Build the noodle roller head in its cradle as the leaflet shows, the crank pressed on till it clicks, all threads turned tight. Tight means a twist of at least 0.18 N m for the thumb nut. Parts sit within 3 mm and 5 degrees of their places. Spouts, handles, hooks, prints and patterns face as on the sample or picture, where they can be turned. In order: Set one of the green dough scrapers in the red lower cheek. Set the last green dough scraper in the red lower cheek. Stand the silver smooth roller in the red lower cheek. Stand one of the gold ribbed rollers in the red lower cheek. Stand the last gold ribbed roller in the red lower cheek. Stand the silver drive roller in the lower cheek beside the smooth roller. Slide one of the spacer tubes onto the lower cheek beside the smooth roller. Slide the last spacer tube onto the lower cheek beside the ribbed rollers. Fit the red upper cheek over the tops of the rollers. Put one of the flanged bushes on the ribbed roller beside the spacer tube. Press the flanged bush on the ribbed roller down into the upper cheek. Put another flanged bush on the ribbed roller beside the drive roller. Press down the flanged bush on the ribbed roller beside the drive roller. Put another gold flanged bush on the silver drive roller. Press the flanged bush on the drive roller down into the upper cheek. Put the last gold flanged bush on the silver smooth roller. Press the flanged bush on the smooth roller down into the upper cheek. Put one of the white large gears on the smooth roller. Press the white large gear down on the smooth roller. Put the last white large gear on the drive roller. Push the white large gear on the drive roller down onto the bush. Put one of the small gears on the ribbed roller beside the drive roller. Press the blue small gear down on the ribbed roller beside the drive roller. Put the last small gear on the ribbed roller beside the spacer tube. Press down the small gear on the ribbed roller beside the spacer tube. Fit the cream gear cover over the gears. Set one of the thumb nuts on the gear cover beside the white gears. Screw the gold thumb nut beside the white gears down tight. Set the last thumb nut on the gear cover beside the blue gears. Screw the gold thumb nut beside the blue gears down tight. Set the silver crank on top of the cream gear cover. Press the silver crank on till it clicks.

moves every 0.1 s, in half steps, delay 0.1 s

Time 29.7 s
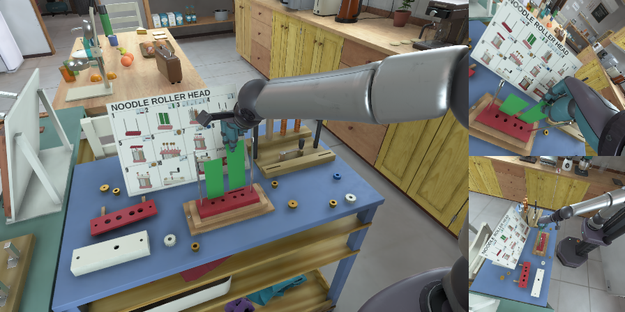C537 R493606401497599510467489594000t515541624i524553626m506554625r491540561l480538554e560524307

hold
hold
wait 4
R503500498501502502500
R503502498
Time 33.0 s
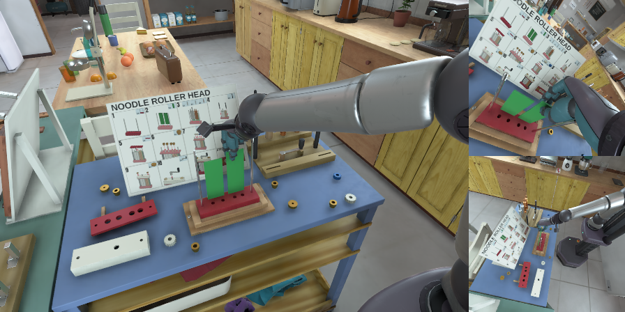C537 R493610401495599511470488594005t515537624i524556626m506557625r491540561l480538554e558526307

R509374511i499505499m500505500l500501504
R520378535r500500502
R532396560500498500500i500499500
R546434589503496501500r499500502l500500501
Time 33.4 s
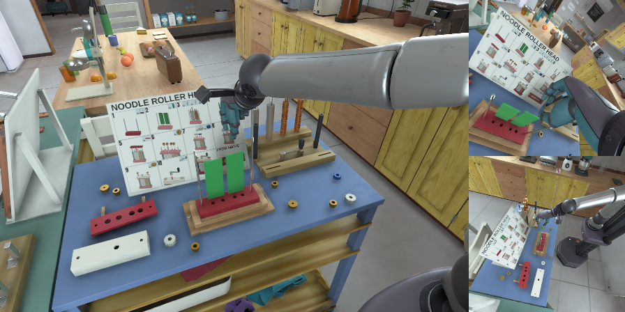C537 R494591403495599511470488594023t515528624i523566625m506566625r491540563l479539558e565522307

R557472609503494501500r499500502l500500501
R562502620503494501500
R564518623503494501500r500500501
R564524623503494501500
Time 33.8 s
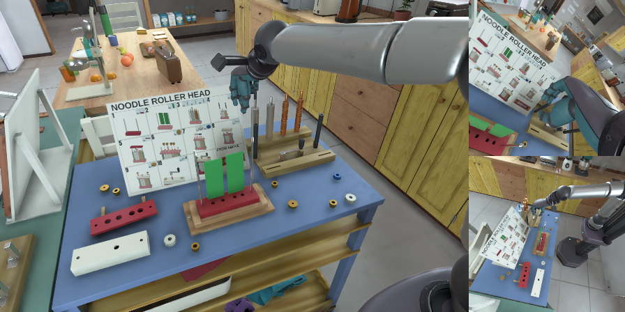C537 R502584419495599512467487594023t515528624i523565625m506566625r490540566l479539559e565523315

R564526623504494502500
R564526623
R564526623504496502500
R564526623506496501500
